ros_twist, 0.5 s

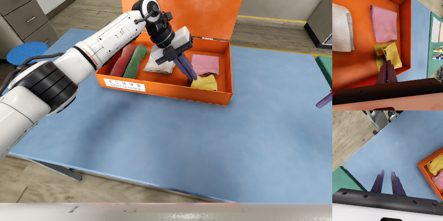R 335 -356 197, 0 0 -100, 84 55 0, 26. L 572 -98 67, -7 -58 -81, -9 -80 59, 3. Base. Head 0 55. Camera 142 0 462, 57 0 -82, 0 -100 0

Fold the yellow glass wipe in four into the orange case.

right_twist: {linear: {x: 0.000, y: 0.000, z: 0.000}, angular: {x: 0.00, y: 0.00, z: 0.00}}
right_gripper: {position: 0.026}
left_twist: {linear: {x: 0.008, y: 0.003, z: -0.039}, angular: {x: 0.11, y: -0.01, z: 0.00}}
left_gripper: {position: 0.003}
cmd_vel: {linear: {x: 0.000, y: 0.000}, angular: {z: 0.000}}
head: {pan: 0.00, tilt: 0.00}
